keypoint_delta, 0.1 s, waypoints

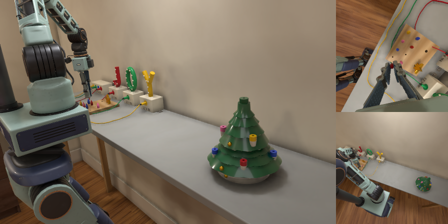R -429 330 1345, 0 100 1, 8 -1 100, 12. Base. Camera 438, -3 32 95, 100 8 0

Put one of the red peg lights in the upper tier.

R554435451493501504503501493 B500500500
